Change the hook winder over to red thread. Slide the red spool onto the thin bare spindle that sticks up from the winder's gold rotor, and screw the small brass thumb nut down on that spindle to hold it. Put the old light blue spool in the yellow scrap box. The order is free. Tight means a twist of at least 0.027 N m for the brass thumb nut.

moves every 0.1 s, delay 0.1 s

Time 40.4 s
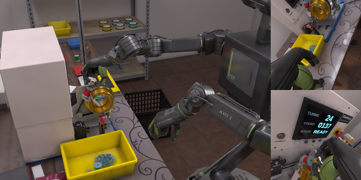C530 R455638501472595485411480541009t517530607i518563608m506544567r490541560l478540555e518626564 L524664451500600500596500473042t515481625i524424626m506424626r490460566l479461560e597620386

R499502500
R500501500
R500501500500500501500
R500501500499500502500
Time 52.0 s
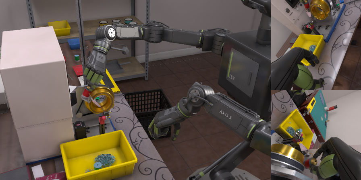C530 R454640500452586482514487402008t515530624i515562625m506544572r490540564l479539558e521616585 L524664451500600500596500473042t515481625i524424626m506424626r490460566l479461560e597621386

R500499502483530495500m500500497r500500497l501501497
R500500502484528495500t502509498m500500497r500500497
R500500502485527495500m500500497r500500497l500500498
R500500502486527495500m500500497r500501497l500500498
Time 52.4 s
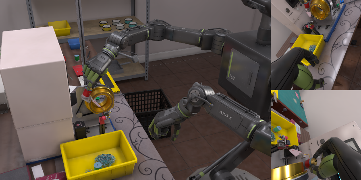C530 R454640500452586481469463412008t515530624i516562625m507544569r490540560l479540555e525617593 L524664451500600500596500473042t515481625i524424626m506424626r490460566l479461560e597621386

R500500502484530494500
R500500502482534494500m500500497l500501498
R500499502480538493500m500500497r499501499
R500499502478541493500
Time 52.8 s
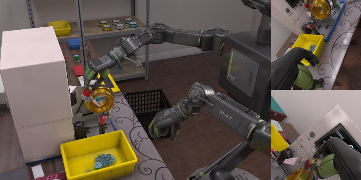C530 R455639500452586481433450445008t515531624i516563626m507544565r491541557l479540552e524622592 L524664451500600500596500473042t515481625i524424626m506424626r490460566l479461560e597621386

R500499502477543492500m500501498r500501499l500501499
R500499501477544492500
R501499501477544492500
R502499501477543491500t500509497i501490497r499501499e493503452
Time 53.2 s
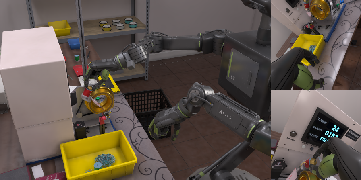C530 R454639500452585481413454514009t516530624i516562625m507545562r490542556l478542551e520629578 L524664451500600500596500473042t515481625i524424626m506424626r490460566l479461560e597621386

R502499501478540492500t500510497i501489497
R502499500482535493500
R502499500487525495500
R502499500494512497500
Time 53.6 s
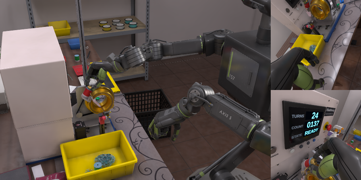C530 R454640501451585481435479573009t516530624i515562626m507545562r490543556l478542551e518630559 L524664451500600500596500473042t515481625i524424626m506424626r490460566l479461560e597620386

hold
hold
R502499500500499500500t501508498i502490497
Rt500503499i500496499
